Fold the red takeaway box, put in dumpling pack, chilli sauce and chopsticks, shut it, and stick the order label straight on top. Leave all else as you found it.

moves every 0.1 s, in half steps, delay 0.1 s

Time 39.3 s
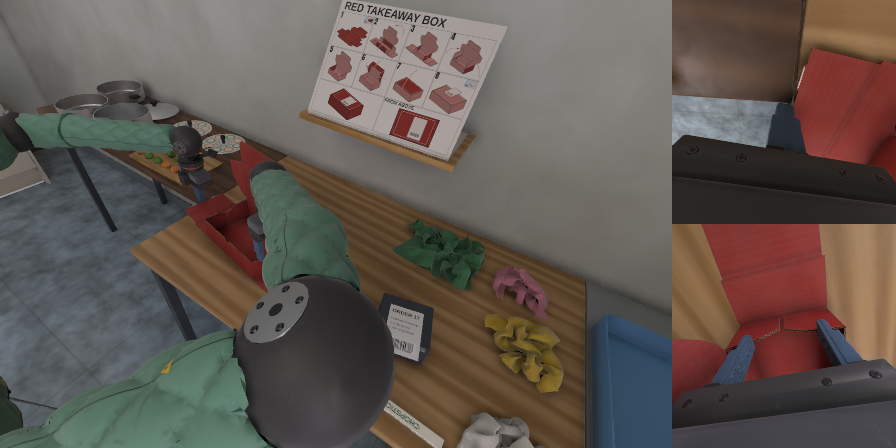C542 R470656388500600499433499426078e498560272 L399670454500600501575501433000e273619455

L509470491495500493500
L512466488488500486500
L516464483481500479500
L519468481473500472500
L523472476469500466500e471526496
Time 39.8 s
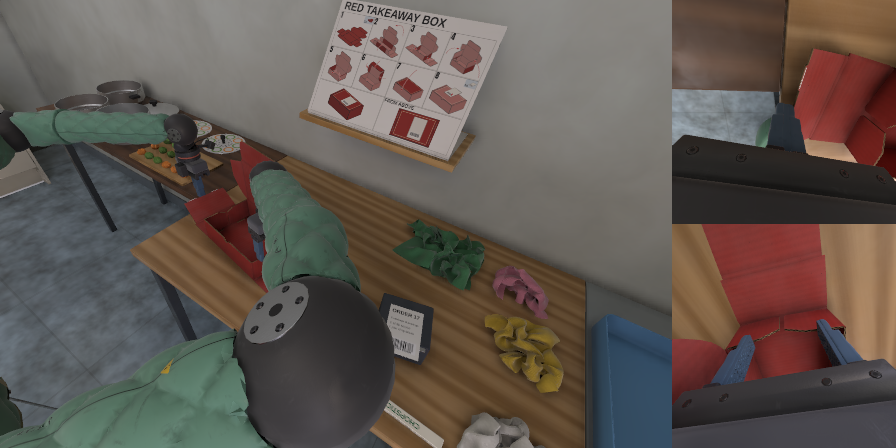C542 R470656388500600499433499426078e498560272 L402662452511599490574485434000e271619455

L526480474466500461500e467532495
L532500469466500461500
L533516467468500464540
L523512478480500477540
L509502491493500491540
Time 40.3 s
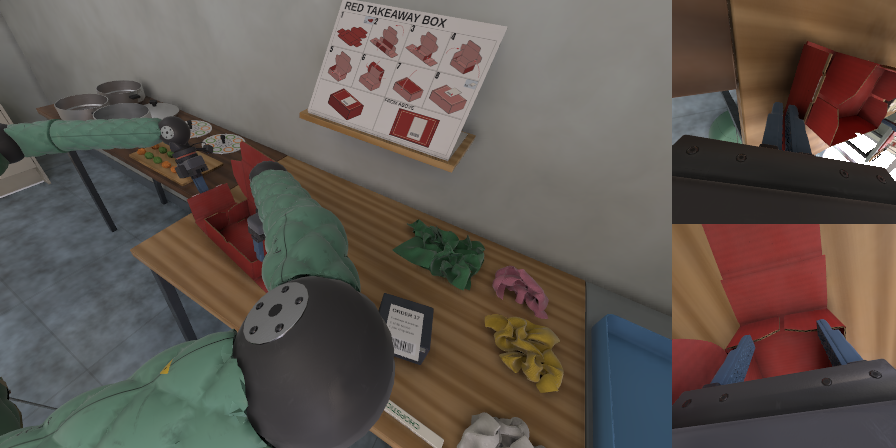C542 R470656388500600499433499426078e498560271 L409662445542583463562444445028e262629453

L503496495498500498534
L501496496500500500500
hold
L501496496500500498500
L517490481493500491500
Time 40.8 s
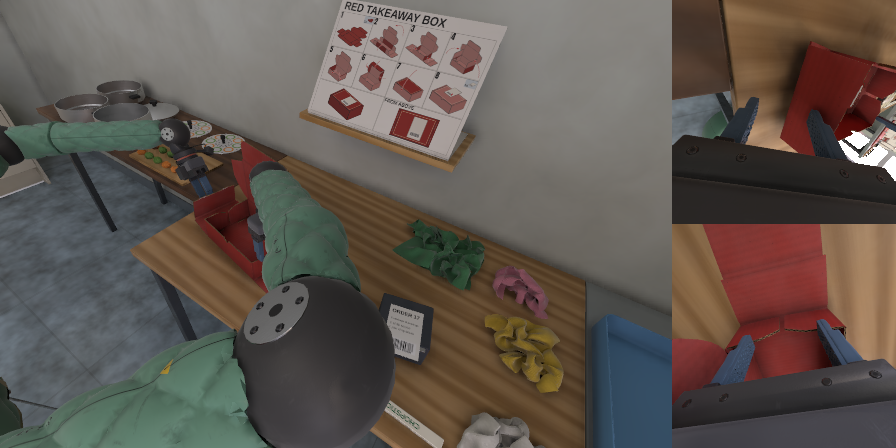C542 R470656388500600500433500426078e498560272 L410662445543582462561442446061e261630453

L535484464485500484500
L542490459485500482500
L542494459485500484500
L541490462e531512505
L539480462500500500500e546490509
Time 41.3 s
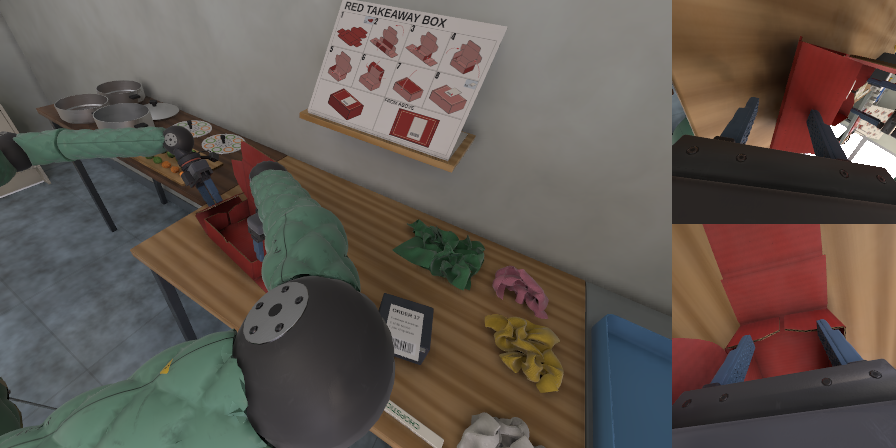C542 R470656388500600499433499426078e498560272 L419660436553570453553429454062e264635453

L537478464509500507500
L535480466516500514500
L538480470528492514500
L541490474540484512500
L536508482555482514500
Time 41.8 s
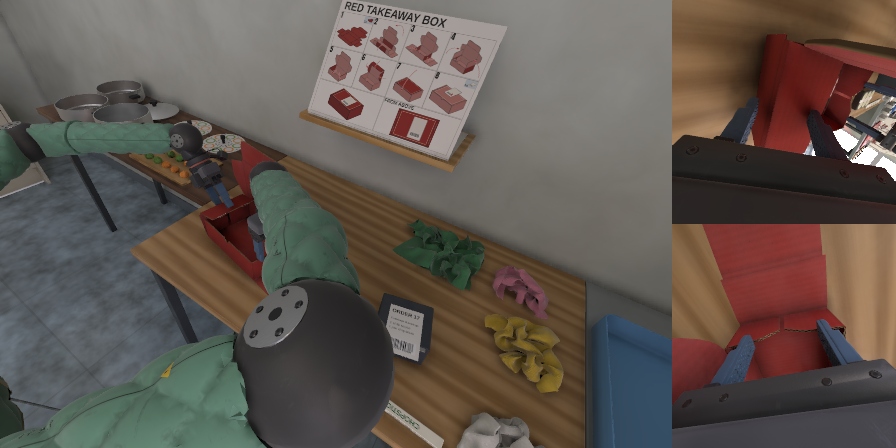C542 R470656388500600499433499426078e498560271 L429655428548581467561442446062e277627456

L527528494567482518494
L519540503572486520500e585440497
L510544511569490518480
L504542516563494513500
L502540514552498510490
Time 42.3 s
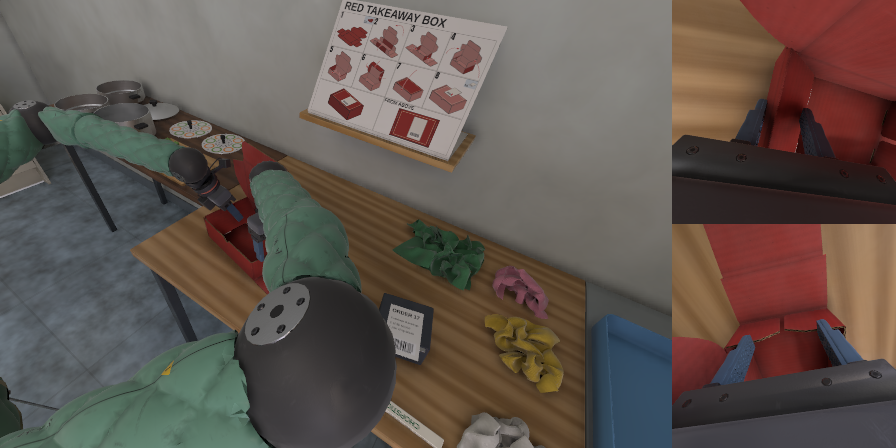C542 R470656388500600499433499426078e498560272 L435665429534589531574495433042e299610456

L494518515534500509476
L491508509515500506490
L493506505504498501490
L493504505495498495490
L493502507491498491490
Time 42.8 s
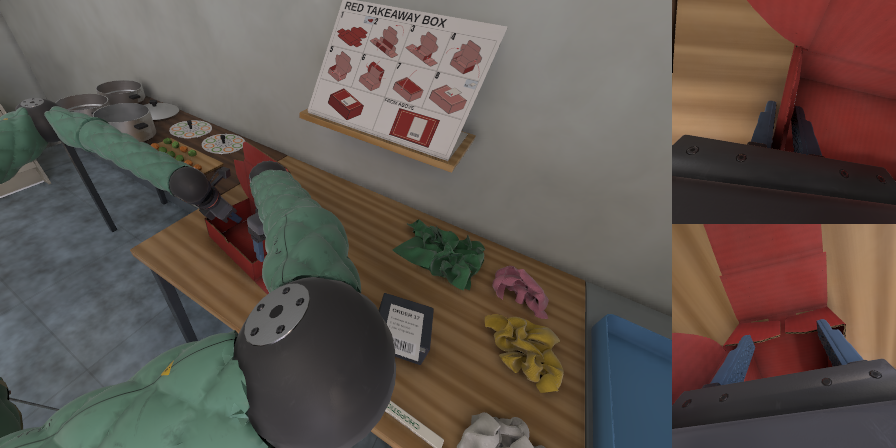C542 R470656388500600499433499426079e498560272 L434667431532584543574507433023e301609455

L491496507490498489480e476514502
L491496507493498493500
L493496507497498496500
hold
hold
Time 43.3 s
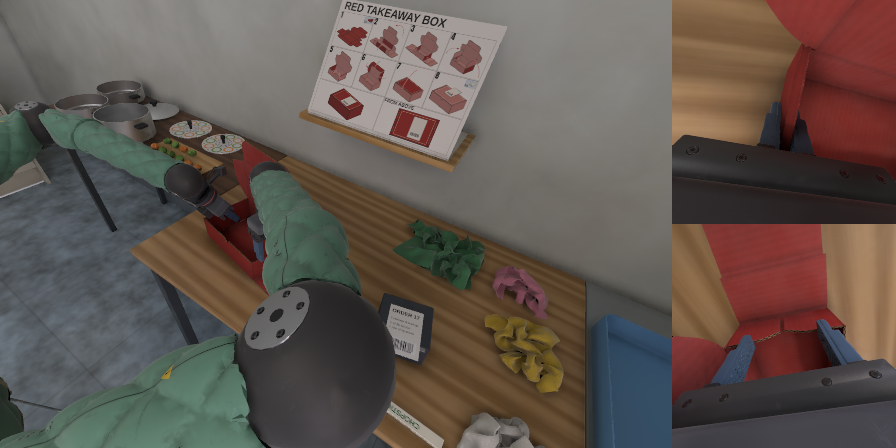C542 R470656388499600500433499426078e498560271 L433667432537585538574498432009e296611456

L497492505
hold
hold
hold
hold
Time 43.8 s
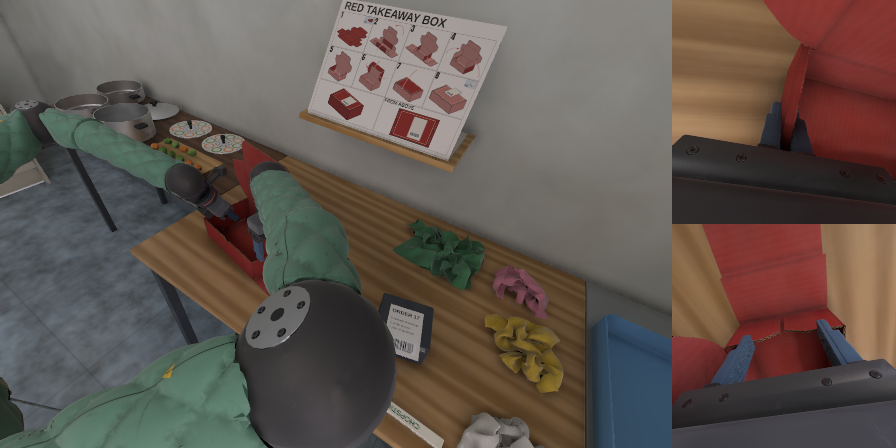C542 R470656388499600500433499426078e498560272 L433667432536585539574499432009e296611456

L499508504499496496507
L498520502500496500500
L498528502
L498536502500498502507
L498536502
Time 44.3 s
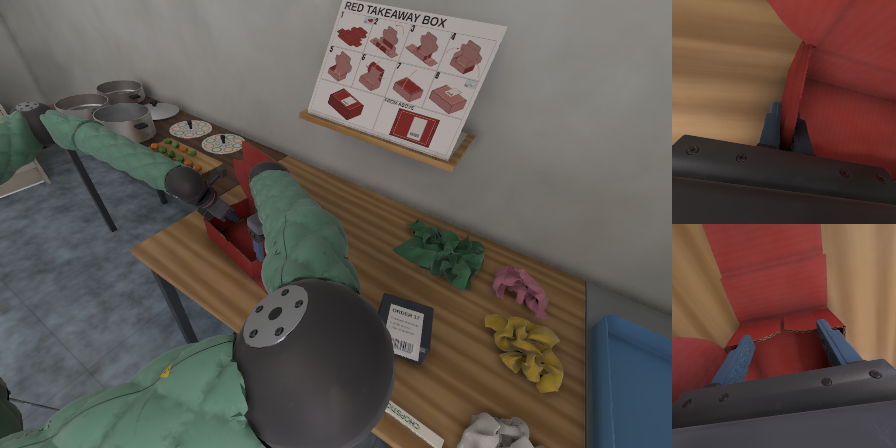C542 R470656388500600500433500426078e498560272 L433669432537584539574499433010e296612456

L498538502500496502518
hold
L501530504504498497500
hold
L501526506510498497500
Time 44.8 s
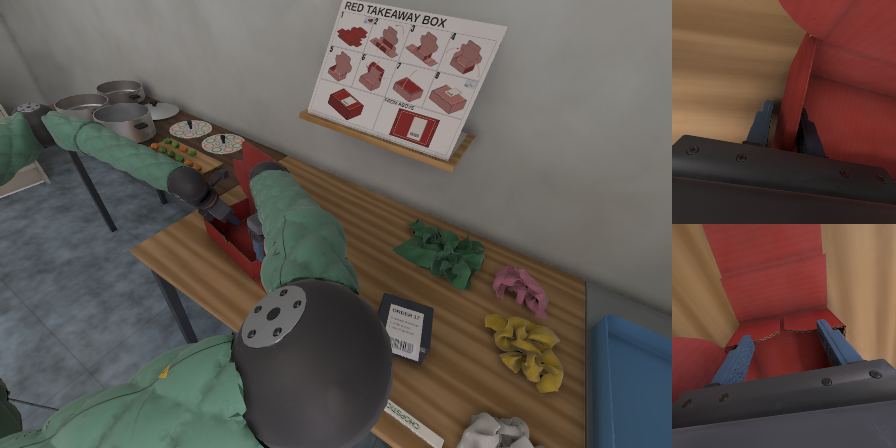C542 R470656388499600500433499426078e498560272 L433670431534586537574499433028e297613456

L498522512520500501500e516502500
L496516515529500506500e526490498
L498520512525500504500
hold
L499514504
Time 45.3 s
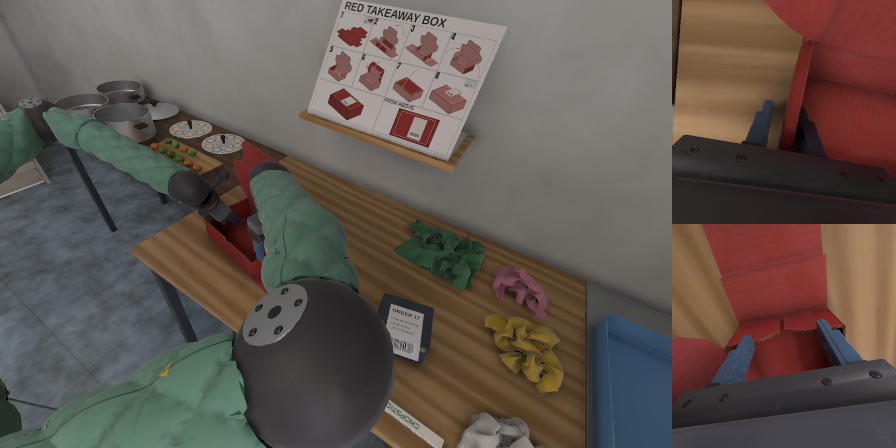C542 R470656388499600500433499426078e498560272 L432669433530584546573511433028e300609456

L499502506
L499502504
L501504504
hold
L498506502506498497500
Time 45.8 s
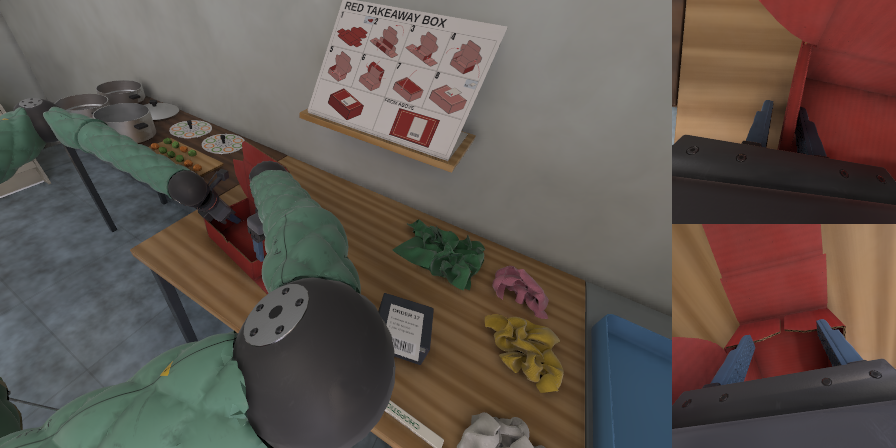C542 R470656388499600500433499426078e498560272 L432668433531582548573511433028e300609456

L498508502
L500506502502500498500
L505500495491502493500
L511492490480502489472
L507492493484502490500
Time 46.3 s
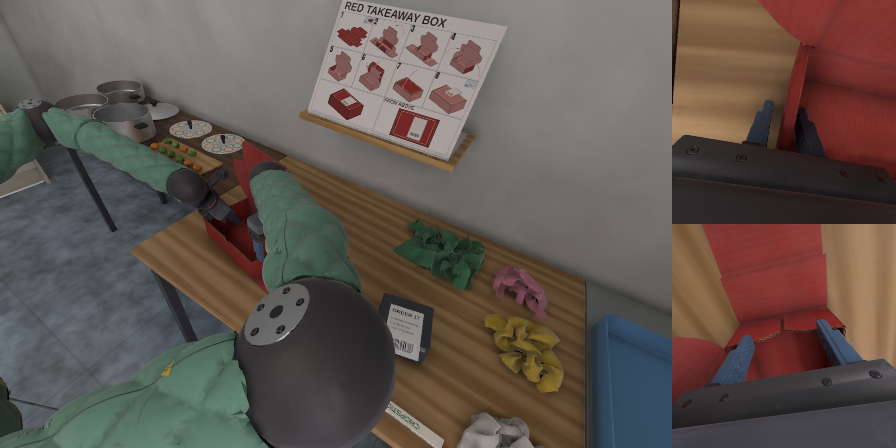C542 R470656388499600500433499426078e498560272 L433668432535584541573503432028e298611456

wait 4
L500496498
L500494498497500496500
L498492498495500495500
hold
L498492500495500495500
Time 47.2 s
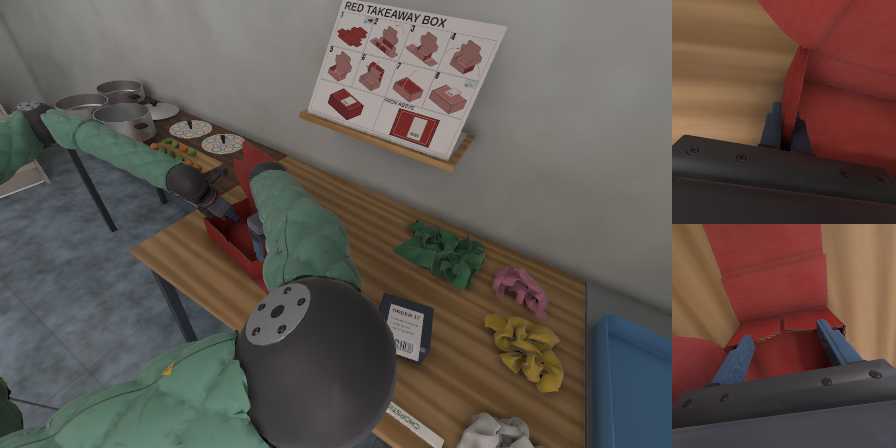C542 R470656388500600500433499426078e498560272 L433667432537585539573500432008e296611456

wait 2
L500506498497500496507
L502520498500500498500e508512501
L500526498
L500534498500500500500
L500536498498498502507
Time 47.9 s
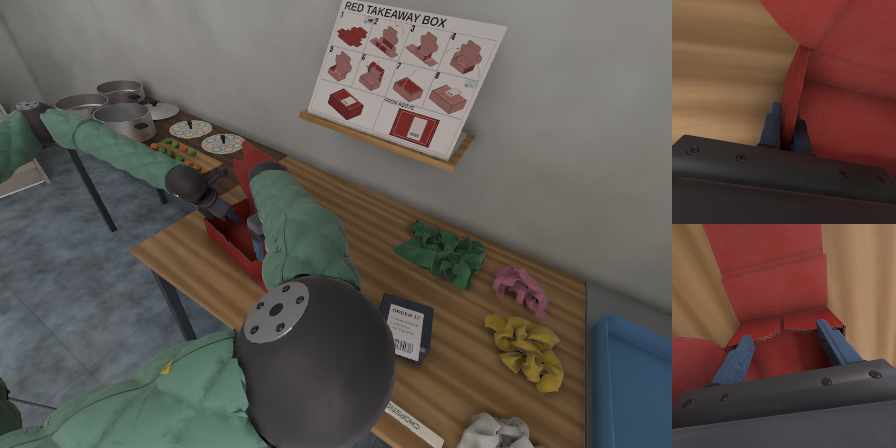C542 R470656388500600500433500426078e498560272 L433669432537584539573500431009e296612456

L500538498498498500518
L502532500
L502528502
hold
L503526504510500497500
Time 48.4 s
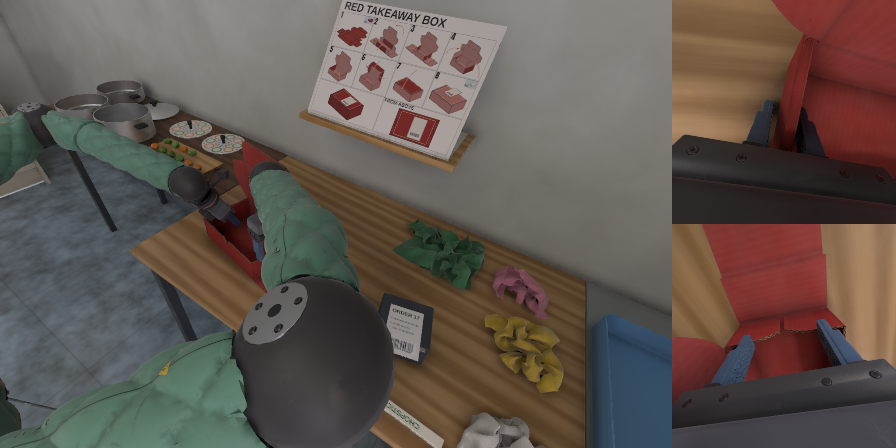C542 R470656388500600500433499426078e498560272 L433670432535587536573499432027e297612456

L500520510522500501500
L498516514531500505500
L500518510525500502500
hold
L501512504
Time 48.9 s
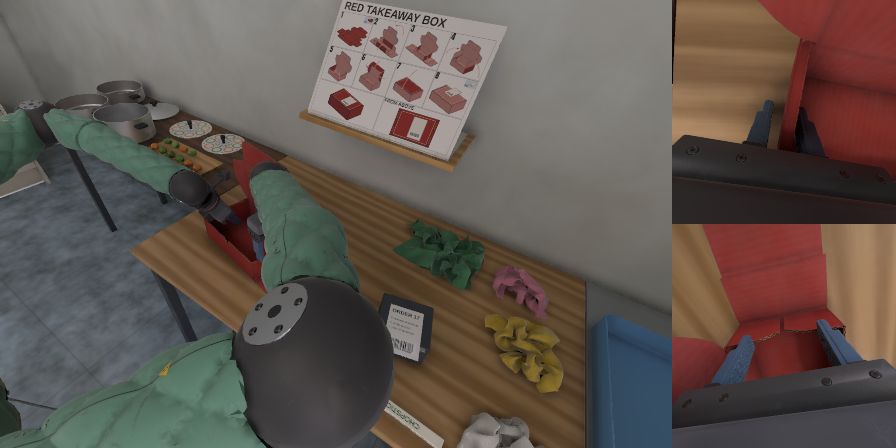C542 R470656388499600500433499426078e498560272 L432670433531584545572510431027e300610456

L500502502e506500499
L500500502
hold
hold
R498514500 L505508493491498491500
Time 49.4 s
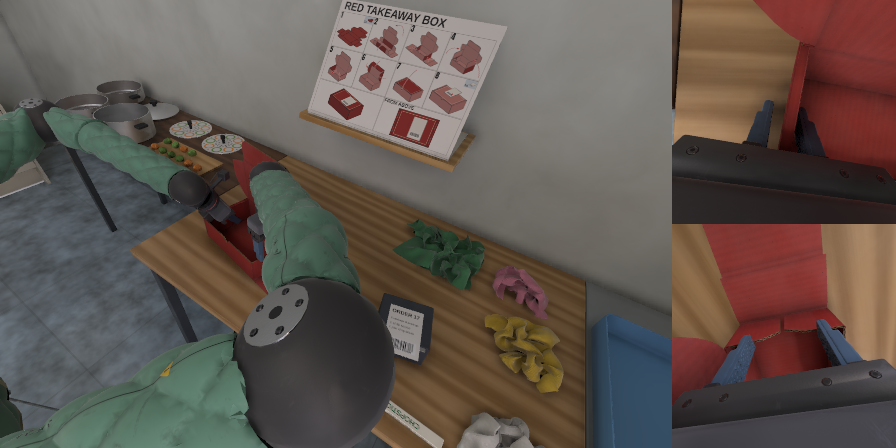C542 R470656388500600500433499426078e498560272 L432669433532582547572511432027e300609456

R496508501 L508510489480498487473
R496490503 L505512493486500490500
R499474496500496500476 L502510498495500497500
R510472474502472500500
R523482452502446500460e523522454
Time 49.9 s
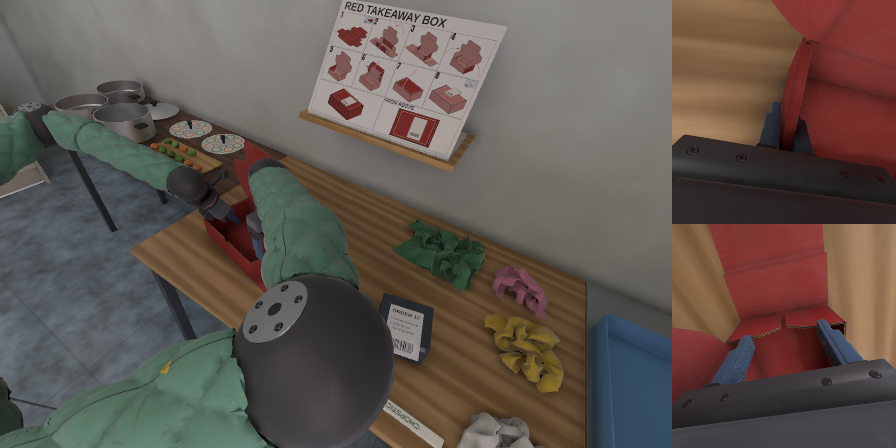C542 R470654388500600499434499425079e498559271 L433670432536585538573500431009e297612456

R534496442500434500469e529532449 L500502498
R536502444500432500479e529540451 L498496500
R537514452500432500500e528546457 L493494507
R540524460500434500493e526548468 L484494513
R543534465500434500500e525550476 L480496515
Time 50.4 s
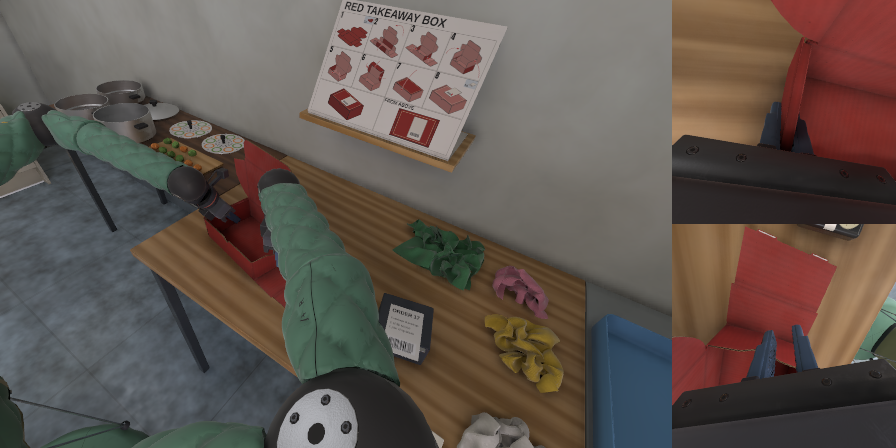C542 R480654374500600500493500400014e506569253 L433669433536585538573500432009e294612456

R546540467498432500494e525552478 L480500515
R546544469498434500500e522550483 L489504508
R548544471500434500493e519548481 L496508503
R546542471500434500500e517546479 L498508500
R544542471500438498500e515544482 L498510500
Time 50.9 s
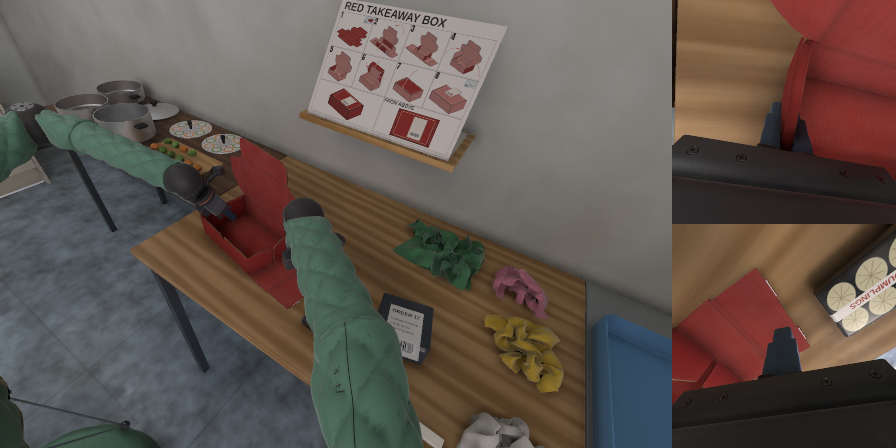C542 R493666366500600500554500416000e511581243 L430670436536585538573500431009e291612456

R524534486500462498500e510532499
R500524502500488500500e505518519
R489512510 L498510500
R487502510
R487500510
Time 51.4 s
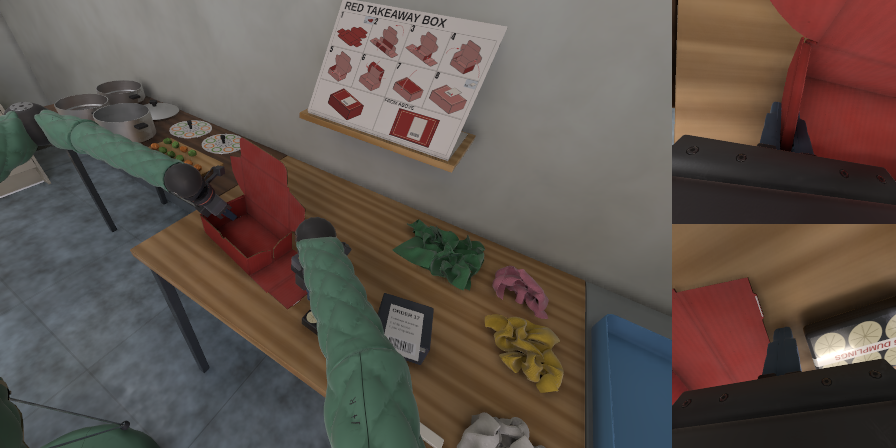C542 R497673364500600500573500431000e512585243 L430670436536585538573500431009e291612456

R486500512
hold
hold
R494494503
R496490503
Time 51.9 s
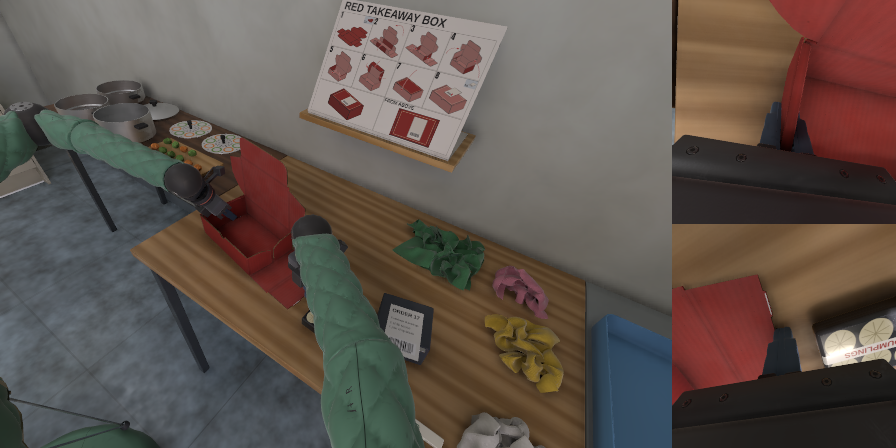C542 R495673365500600499572499431000e512584245 L430670436536585538573500431009e291612456

R496484503
R494480503
R492476503 L500510500502500498500
R490474503502500502500
R489470506507500505500
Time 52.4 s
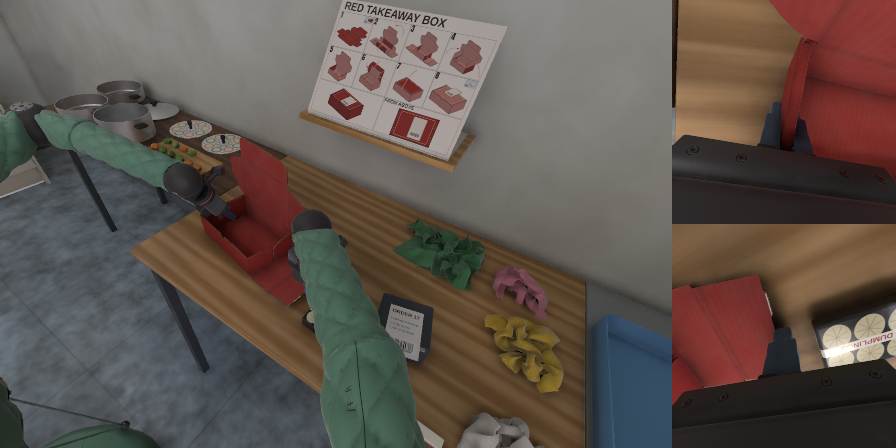C542 R495668366500600500573500431000e512583244 L430670436536585538573500431009e291612456

R487466510512500512500e502506490
R484464515521500521500e506520475
R478468517528500528500e509534466
R477474520531500534500
R471480525534500537500
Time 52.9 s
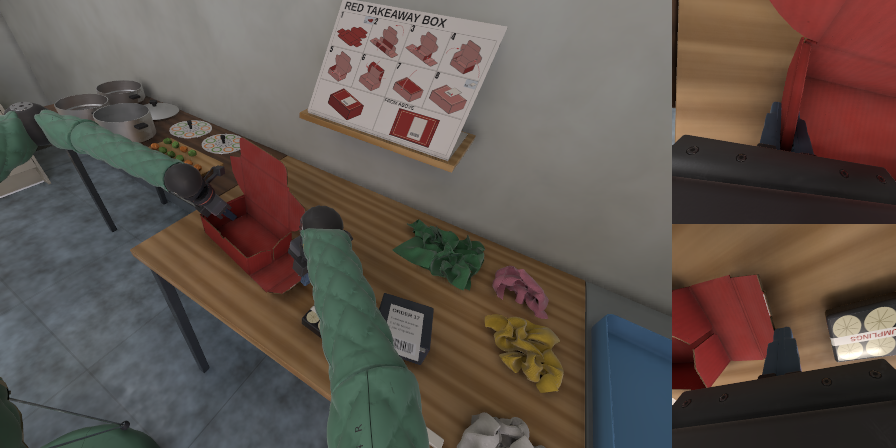C542 R491660370480596519570528434000e514589234 L429670436536585538573500431009e291612456

R466500529536500537500
R466516529533500533540
R479514519522500523540
R489502508509500509540
R490496503502500502540
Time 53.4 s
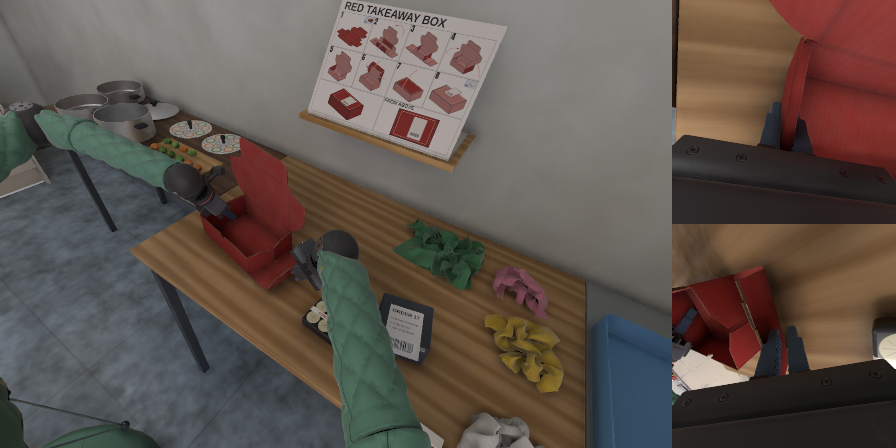C542 R486662375459582539560557443021e516602228 L429670436535585538573501432009e291612456

R494498501500500500530
hold
R494496503502500502500
R480490517507500509500e503506518
R464484532515500516500
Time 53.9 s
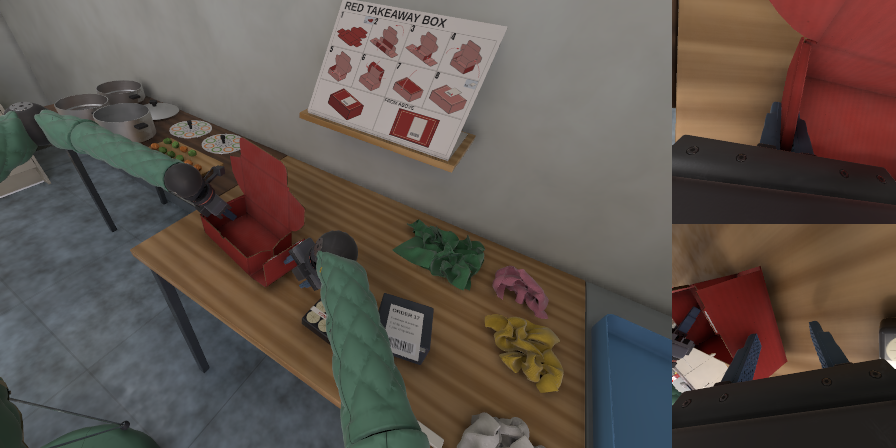C542 R484662376457581540559559445061e516602228 L429670436536585538573500431009e291612456

R455488539517500518500
R455494539515500516500
R459488536
R461480534500500500500e501484546
R461476534493500491500e497460559
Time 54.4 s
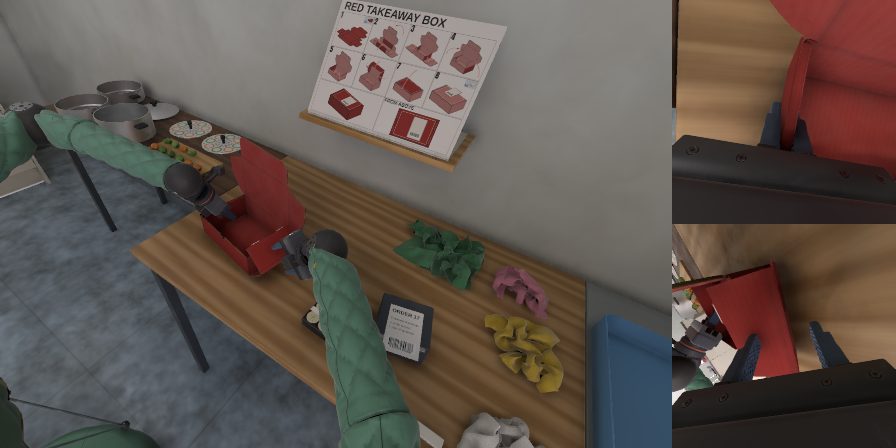C542 R473658387448571548551571451062e517605236 L429670436536585538573500431009e291612456

R463480534487502484500e492448570
R465486538488508472500e485428573
R470490541490514459500e474402581
R479506534490518445500
R492524526486518431493
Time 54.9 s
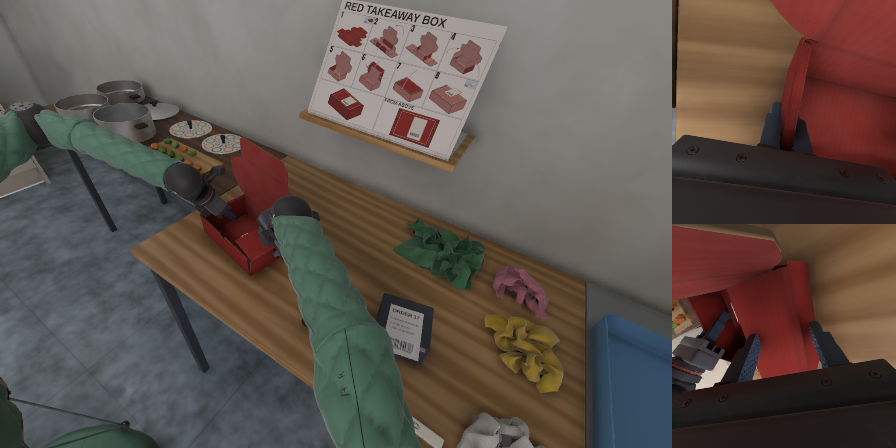C542 R465656397478587543565546439062e511581254 L429670436536585538573500431009e291612456

R502538516485514427500
R513544508487510429480e442428612
R519542503490506435500e460470599
R516536502494502446490e484510579
R517518493495500466476e495516545
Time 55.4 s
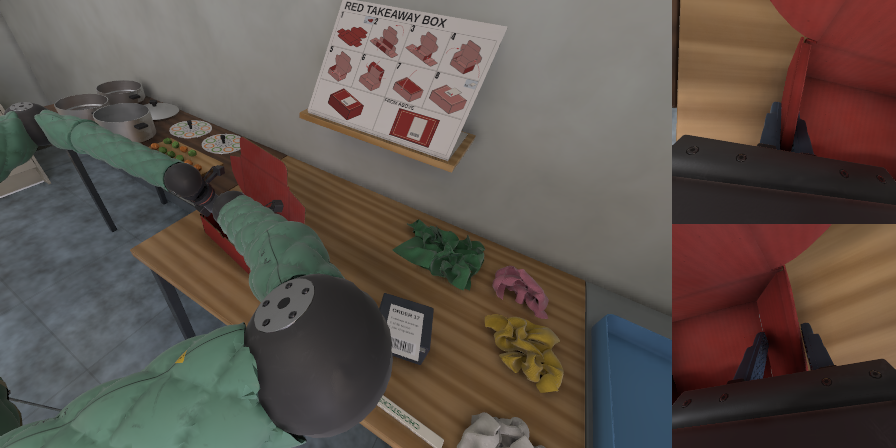C542 R467666399533588535573500431035e499563275 L429670436535585538573500432009e292612456

R513508490496500484467e497510523
R511508490497502494500
R507506493500504500500
R504506497503504504500
R505504495505502505500
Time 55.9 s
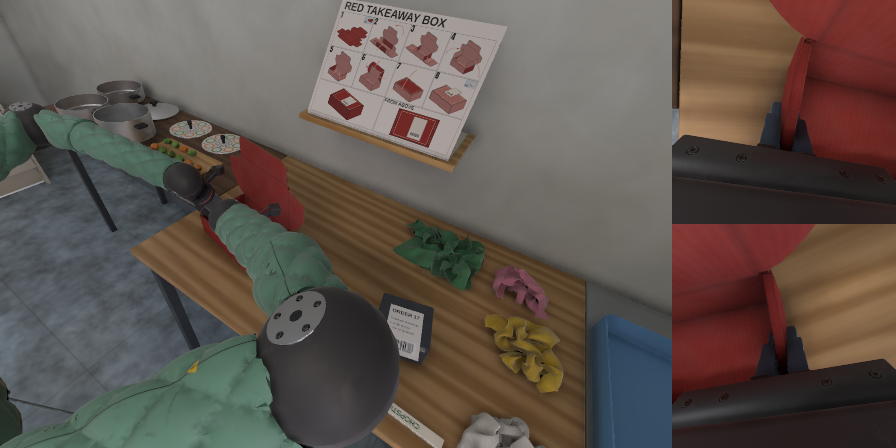C542 R470666398537585539573500432008e501566274 L429670437535585538573500432009e291612456

R507504495505502505500 L503510493
hold
R503504495503500506500
hold
hold
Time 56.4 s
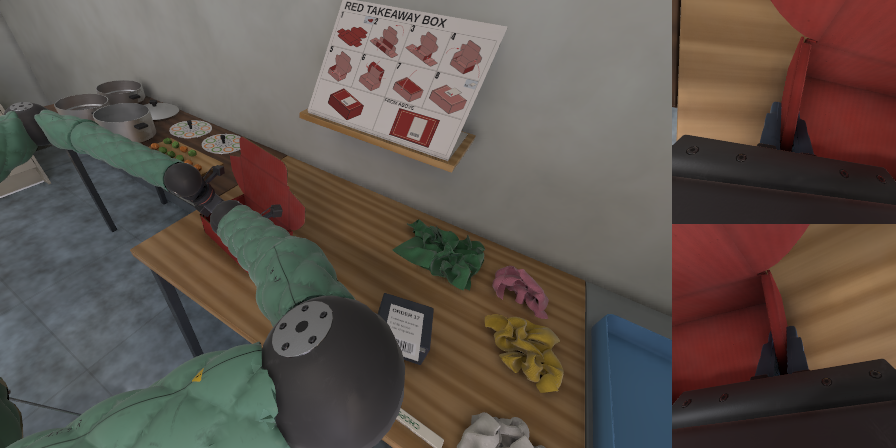C542 R470666398536585540573501431008e502567273 L429670436536585538573500432009e291612456

hold
R502518498500500502507 L502510498502500498507
R498530500498500498500
R498540500
R500544502500502500507
R500536500
